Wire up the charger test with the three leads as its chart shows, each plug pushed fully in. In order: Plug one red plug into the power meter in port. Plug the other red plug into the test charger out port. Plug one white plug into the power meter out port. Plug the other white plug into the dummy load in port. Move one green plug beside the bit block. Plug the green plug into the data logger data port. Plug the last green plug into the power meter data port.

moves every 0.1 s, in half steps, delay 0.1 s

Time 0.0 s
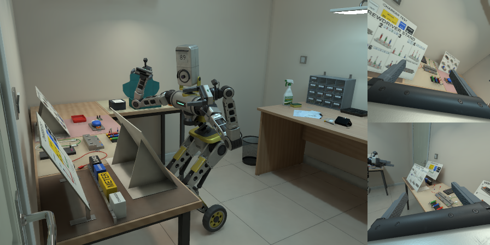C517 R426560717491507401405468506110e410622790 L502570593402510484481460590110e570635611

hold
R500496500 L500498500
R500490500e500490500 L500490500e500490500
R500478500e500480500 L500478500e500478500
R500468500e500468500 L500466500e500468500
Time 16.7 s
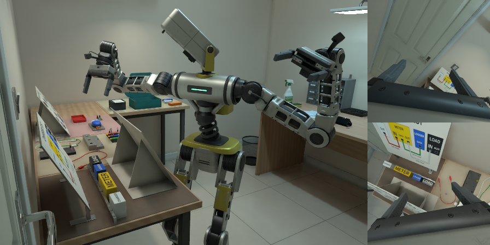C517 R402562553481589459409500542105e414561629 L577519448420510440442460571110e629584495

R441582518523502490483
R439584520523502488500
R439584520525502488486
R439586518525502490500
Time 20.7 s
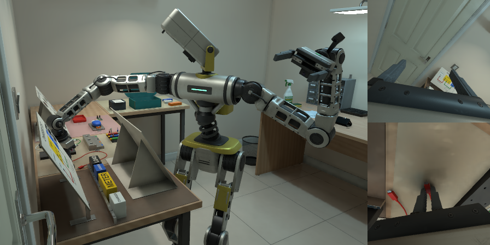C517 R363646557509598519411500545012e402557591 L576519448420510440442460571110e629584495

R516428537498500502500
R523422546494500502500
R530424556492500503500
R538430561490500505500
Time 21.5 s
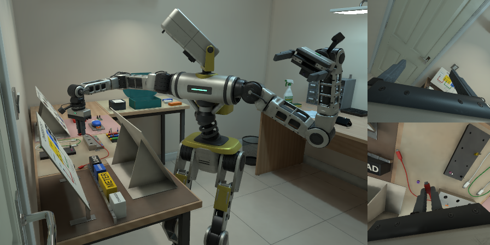C517 R375617576502600505411499545012e416558632 L576519448420510440442460571110e629584495

R549418521475496510500e562540556
R546414507473496512500e553534542
R539410489469494512500e536528524
R530406476469492512500e519510513
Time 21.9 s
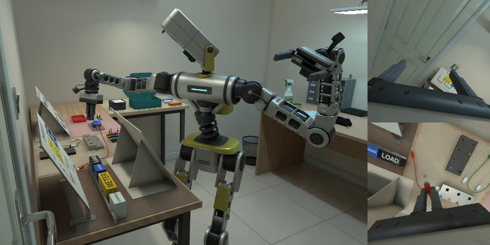C517 R386596582491598483410499543012e429565645 L576519448420510440442460571110e629583495

R519404461469492512500e500496500
R509406451471492512500
R502408442471490512500
R496410440473490510500
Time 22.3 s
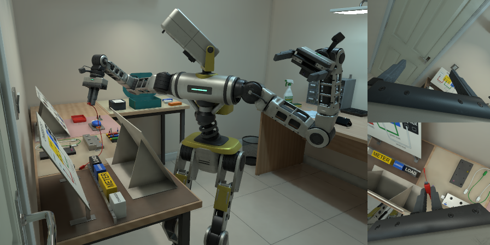C517 R389576573484591461407499538012e430566646 L577519448420510440442460571110e629584495

R492410439475492508500
R488410437475492508500
R488412439478492507500e455476455
R490416443480492507500
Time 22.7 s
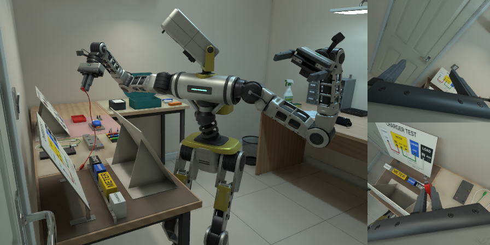C517 R387556559481581444405500532012e422562639 L577519448420510440442460571110e629584495

R495420454482492507500
R502426468482492505500
R511438489486492503500
R514450501488492503500
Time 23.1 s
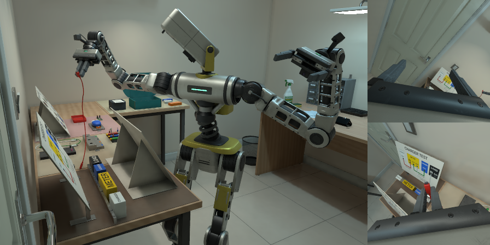C517 R387539551482572433403500526012e415556631 L577519448420510440442460571110e629584495

R512456499490492503500
R508460495492494501500
R510464497494494502500
R514468503494494502500
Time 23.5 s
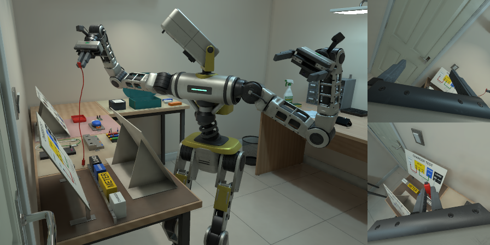C517 R390530550485567427402500520012e413554628 L576519448420510440442460571110e629584495

R519480519494494502500
R524494532
R522500532500496500500
R514500523
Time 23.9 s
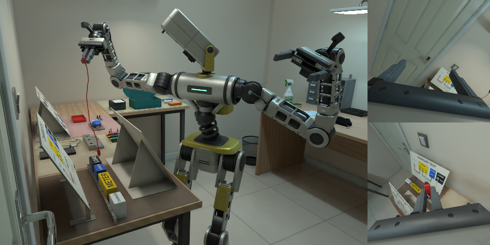C517 R394526555487564424401500517012e413554629 L576519448420510440442460571110e629584495

R509500513
R506500506
hold
hold
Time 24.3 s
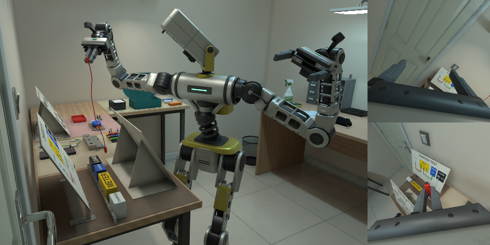C517 R396526558488564424401500516012e414555630 L577519448420510440442460571110e629584495

hold
hold
hold
hold
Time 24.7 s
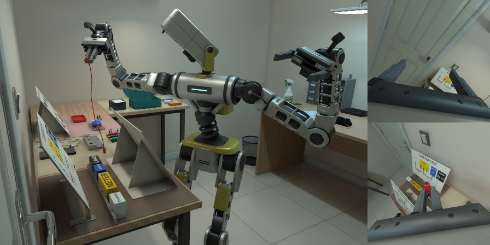C517 R396526558488564425401500516012e414555630 L576519448420510440442460571110e629584495

hold
hold
hold
hold
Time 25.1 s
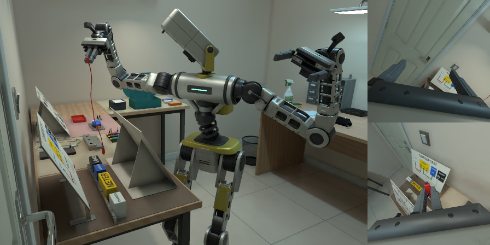C517 R396526558488564425401500516012e414555630 L576519448420510440442460571110e629584495

hold
hold
hold
hold
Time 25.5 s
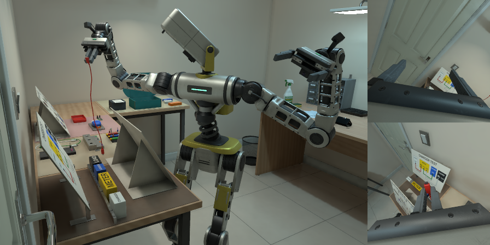C517 R396526558488564425401500516012e414555630 L576519448420510440442460571110e629584495

hold
hold
hold
hold
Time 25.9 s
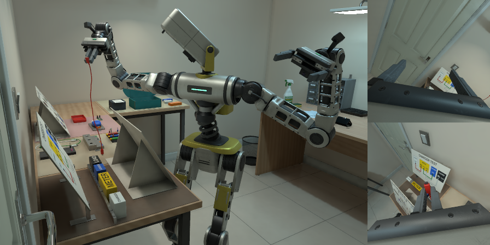C517 R396526558488564425401500516012e414555630 L576519448420510440442460571110e629584495

hold
hold
hold
hold
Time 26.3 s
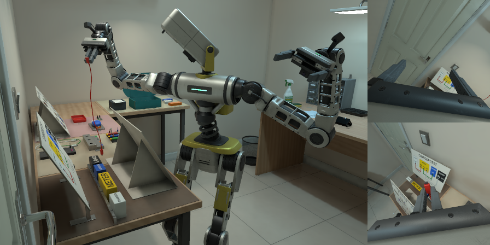C517 R396526558488564425401500516012e414555630 L576519448420510440442460571110e629584495

hold
hold
hold
hold
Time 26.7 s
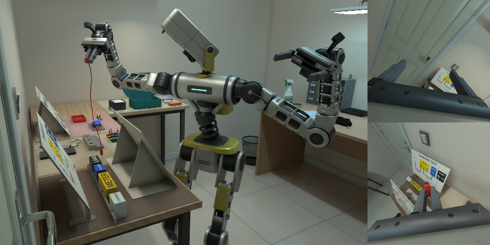C517 R396526558488564425401500516012e414555630 L576519448420510440442460571110e629584495

hold
hold
hold
hold
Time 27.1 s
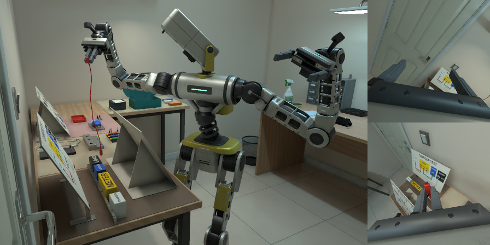C517 R396526558488564425401500516012e414555630 L576519448420510440442460571110e629584495

hold
hold
hold
hold
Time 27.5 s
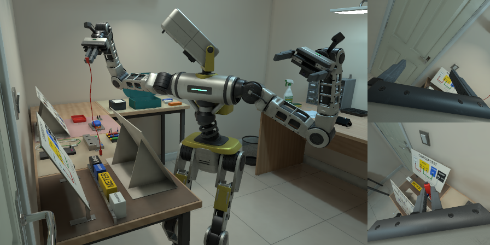C517 R396526558488564425401500516012e414555630 L576519448420510440442460571110e629584495

hold
hold
hold
hold
hold
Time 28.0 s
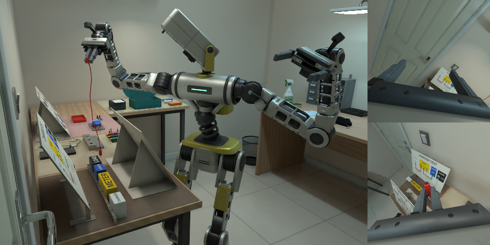C517 R396526558488564425401500516012e414555630 L576519448420510440442460571110e629584495

hold
R517516481506502498500
R537534458514504497500
R548548441520506497500
R553556433522508495500
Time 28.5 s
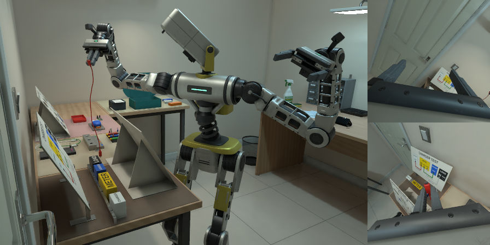C517 R400530554487568428402500518012e414554629 L576519448420510440442460571110e629584495

R555562432526512494500
R553566433529516492500
R548566435531518490500
R544568437531518490500e475460426
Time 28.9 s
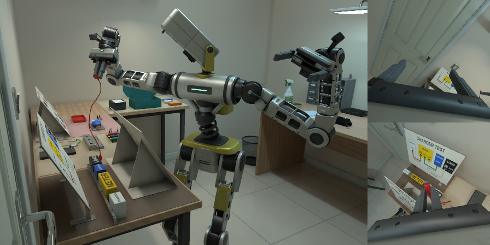C517 R411543539484581444404500526012e409548620 L577519448420510440442460571110e629584495

R542568439529520488500
R542566441527522488500
R542572441527522486500
R538574440527522486500
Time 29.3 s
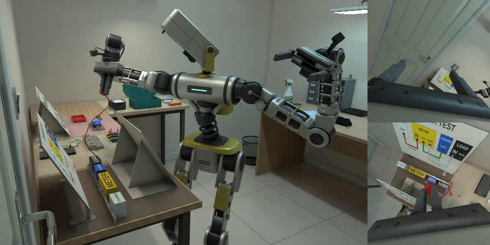C517 R421558526485593467409500541012e404540603 L577519448420510440442460571110e629584495

R536576442525522486500
R536576444525524486500
R534576444523524484500
R534578444521524481500
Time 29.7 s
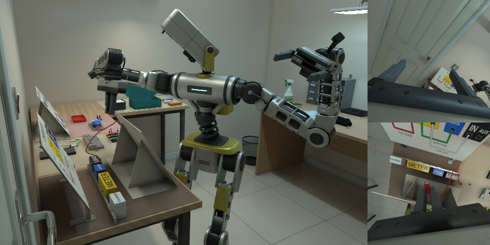C517 R429575513492599488417499556012e403539582 L576519448420510440442460571110e629584495

R534582446519524481500
R536586448517524483500
R537590452513524485500e516530439
R537594458511522489500
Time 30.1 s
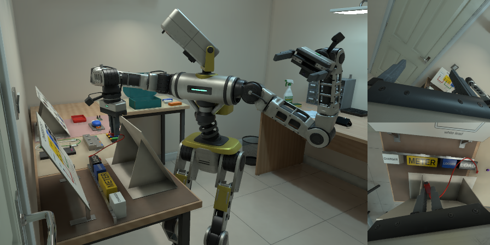C517 R437593501504600505429500570012e406544565 L576519448420510440442460571110e629584495

R536596466507522490500
R536598472505520492500
R536598474503520492500
R534598476502518494500
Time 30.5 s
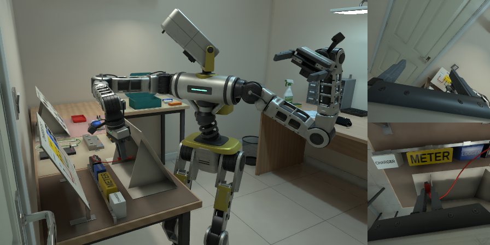C517 R445614493513599511441499581012e410553554 L576519448420510440442460571110e629584495

R525592482502514496500
R515580487500510498500
R501562490
R489544491
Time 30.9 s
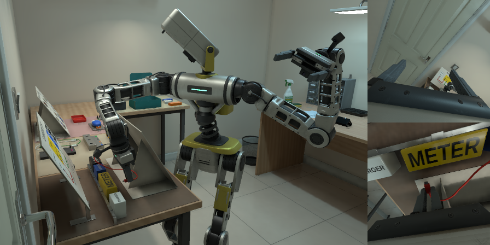C517 R451634489518598511451499587012e414563548 L577519448420510440442460571110e629584495

R485522491
R487506491
R492500495
hold
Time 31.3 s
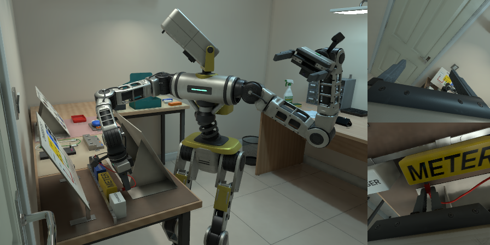C517 R448640487518598510451500587012e415566547 L576519448420510440442460571110e629584495

hold
hold
hold
R490498495500502500500
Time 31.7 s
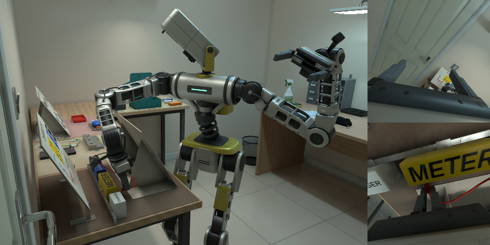C517 R448640487518598510451500587012e415566547 L576519448420510440442460571110e629584495

R481498491
R479498489500502498500
R481500489
R481500489
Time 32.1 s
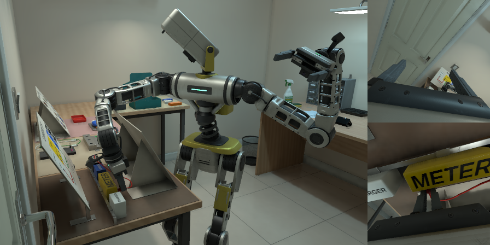C517 R444639485519598510452500588012e416566547 L577519448420510440442460571110e629584495

R479500489
R479500489
R483500491
R494500498
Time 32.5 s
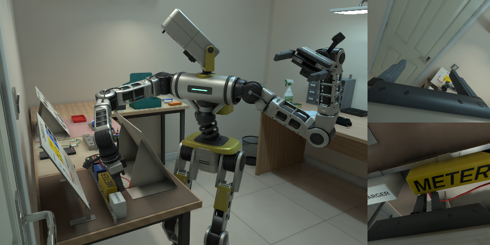C517 R443639485521597511452500588012e416567546 L577519448420510440442460571110e629584495

R502500502
hold
hold
R502500502
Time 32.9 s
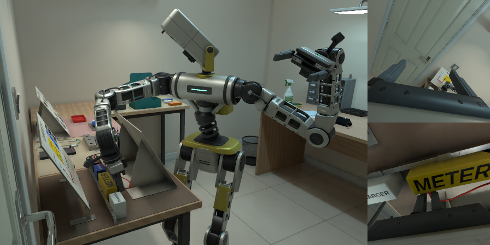C517 R443639485519598510452500588012e416566547 L576519448420510440442460571110e629584495

hold
R502500502502500500518
hold
hold
hold
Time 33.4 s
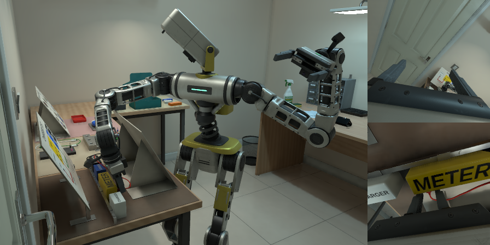C517 R443639485519598511452500588030e416566546 L577519448420510440442460571110e629584495

R500496502
R502472502
R502446506498502500500
R490432523498510500500
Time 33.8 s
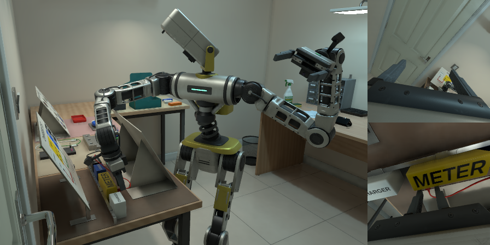C517 R444635485519598510452500588030e415565547 L576519448420510440442460571110e629584495

R473434544500518500500
R458452561500528500500e459466575
R449476571502534500500
R449488571502534500500
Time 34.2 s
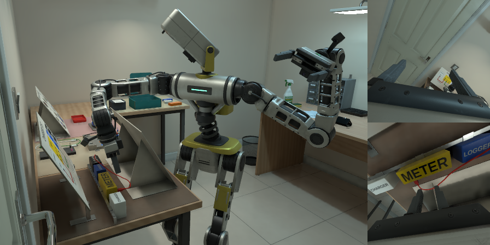C517 R437624496520598506468501595030e408558558 L577519448420510440442460571110e629584495

R453494567500534500500
R458496563500536500500
R462498562502536500500
R466500558502536500500
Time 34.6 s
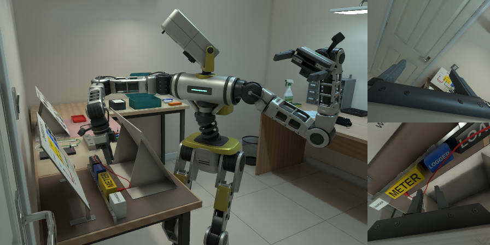C517 R427622510521598501494500600030e402556577 L576519448420510440442460571110e629584495

R466500558500536500500
R464500560500534500500
R464500560500534500500
R466500558500536498500
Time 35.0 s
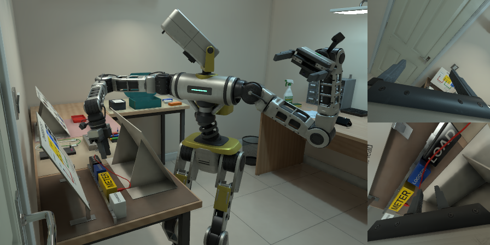C517 R419622523520598495521500598030e402556594 L576519448420510440442460571110e629584495

R466500558502536498500
R464502560502536500500
R464502560500536500500
R464500560500536500500
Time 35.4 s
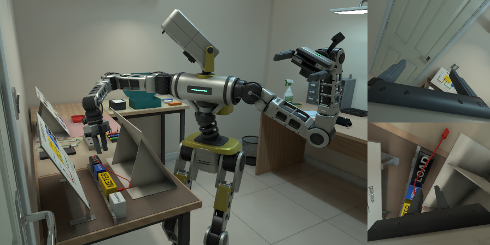C517 R411622536519598490547500588030e405555610 L576519448420510440442460571110e629584495

R464500558500534500500
R464500558500534500500
R466500556502534500500
R473500544502528500500
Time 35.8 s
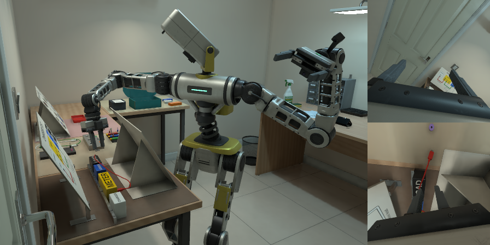C517 R403622549515598485568500573030e411554624 L576519448420510440442460571110e629584495

R480500531500518500500
R489500519500510500500
R493500512500506500500
hold
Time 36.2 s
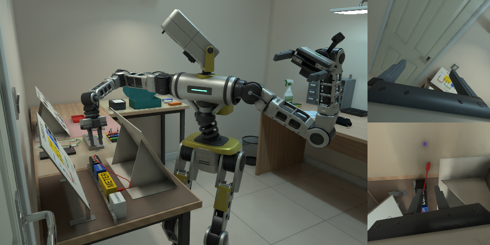C517 R400622555514598484577500564030e414553630 L577519448420510440442460571110e629584495

hold
R500500500
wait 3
Re502510502 Le498500500
hold
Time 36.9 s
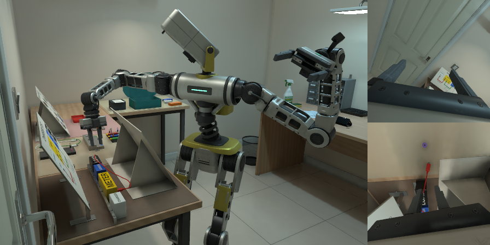C517 R399622555514598484577500563030e415553631 L577519448420510440442460571110e629584495

Re502516502 Le498502500
hold
Re504516502
Re504520502
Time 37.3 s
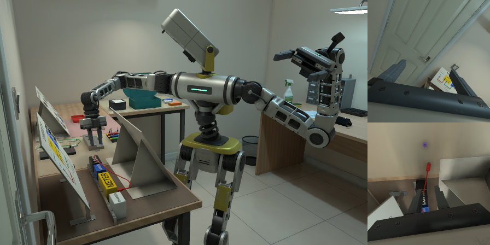C517 R399622555514598484577500563030e415556631 L576519448420510440442460571110e629584495

hold
Re504516502
Re504526500
Re504526500
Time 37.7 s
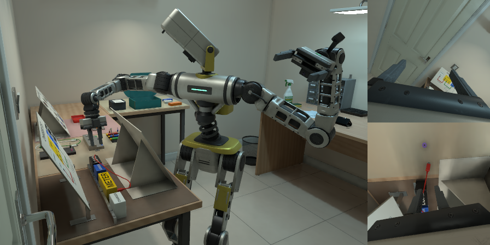C517 R399622555513598484577500563030e416560632 L577519448420510440442460571110e629584495

hold
hold
R500500500500502500500
R500504502494508496500
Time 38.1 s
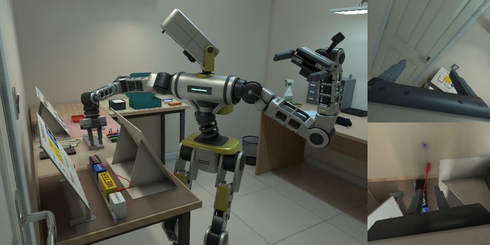C517 R399622555514598484578500563030e416563632 L577519448420510440442460571110e629584495

R500508504487514491500e517508519
R500510506481520489500e524506528
R499512508479524487500e530512532
R499512508477524486500e534520532
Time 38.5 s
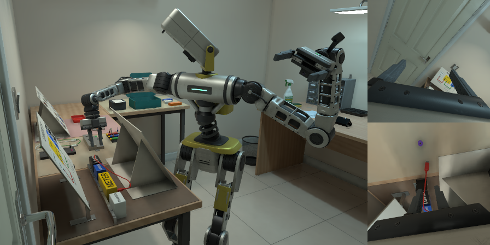C517 R399624556518594472585500553030e419565636 L576519448420510440442460571110e629584495

R498512506475524486500
R498514506475526488500
R495518508475526490500
R495522508474524492500
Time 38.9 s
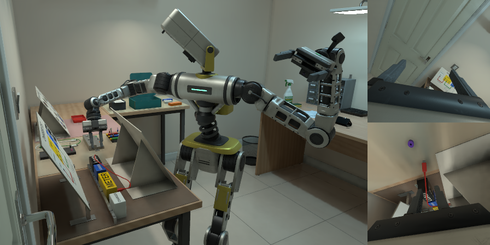C517 R399627557519585452593500536030e427569643 L576519448420510440442460571110e629584495

R495526508472524492500e551544521
R495528508472526492500
R493528508474524494500
R494522506478520497500
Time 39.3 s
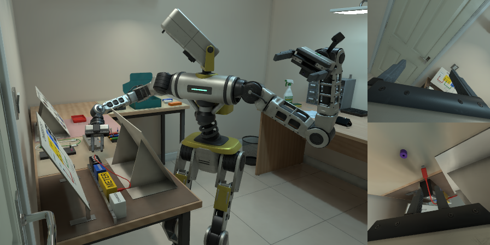C517 R398633559513573432598500518030e438578648 L576519448420510440442460571110e629584495

R496514506484516499500
R498508504490510499500
R500506502
R500502500498502500500
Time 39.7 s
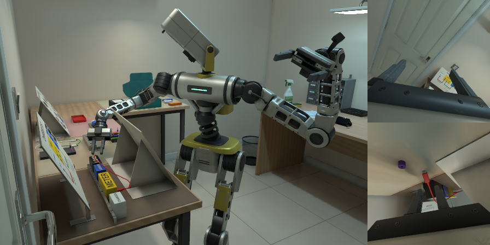C517 R397636560506565424600500508030e445584649 L577519448420510440442460571110e629584495

hold
R500500500
hold
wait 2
R500516502500498500497
